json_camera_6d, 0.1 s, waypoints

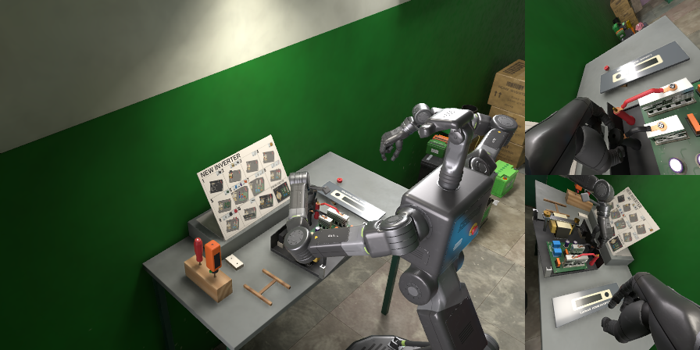R 523 -71 2015, 1 82 57, -100 0 1, 7, tips 15 31 124, 15 62 125, 6 43 74, -10 40 66, -21 39 60. L 195 131 2015, 0 82 57, -40 52 -75, 17, tips 15 -25 124, 15 -70 126, 7 -43 67, -10 -41 58, -22 -40 53. Base. Camera 1375, -1 -82 -57
{"right": {"position": [0.523, -0.071, 2.015], "rotation": [-0.008, 0.574, -0.819, -1.000, 0.002, 0.012], "gripper": 0.007, "thumb": [0.015, 0.031, 0.124], "index": [0.015, 0.062, 0.125], "middle": [0.006, 0.043, 0.074], "ring": [-0.010, 0.040, 0.066], "little": [-0.021, 0.039, 0.060]}, "left": {"position": [0.195, 0.131, 2.015], "rotation": [0.916, 0.229, -0.329, -0.401, 0.522, -0.753], "gripper": 0.017, "thumb": [0.015, -0.025, 0.124], "index": [0.015, -0.070, 0.126], "middle": [0.007, -0.043, 0.067], "ring": [-0.010, -0.041, 0.058], "little": [-0.022, -0.040, 0.053]}, "base": [0.000, 0.000, 0.000]}

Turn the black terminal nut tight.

{"right": {"position": [0.523, -0.071, 2.015], "rotation": [-0.004, 0.571, -0.821, -1.000, 0.005, 0.008], "gripper": 0.007, "thumb": [0.015, 0.031, 0.124], "index": [0.015, 0.063, 0.125], "middle": [0.006, 0.044, 0.074], "ring": [-0.010, 0.041, 0.065], "little": [-0.022, 0.039, 0.059]}, "left": {"position": [0.197, 0.131, 2.016], "rotation": [1.000, 0.012, -0.027, -0.029, 0.574, -0.819], "gripper": 0.018, "thumb": [0.015, -0.025, 0.124], "index": [0.015, -0.070, 0.126], "middle": [0.007, -0.043, 0.070], "ring": [-0.010, -0.041, 0.062], "little": [-0.022, -0.040, 0.059]}, "base": [0.000, 0.000, 0.000]}
